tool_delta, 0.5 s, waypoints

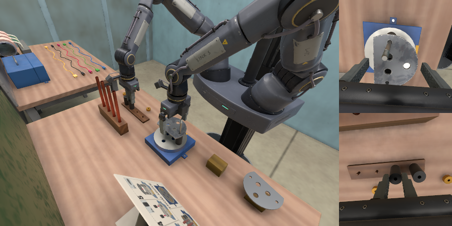R -176 485 680, 1 100 0, -69 0 73, 26. L 41 438 460, 0 100 0, 72 0 69, 110. Base. Camera 552, 3 64 77, 100 -5 0

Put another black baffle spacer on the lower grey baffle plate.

R500489413500500500475 L488502419500500501500 B500500500
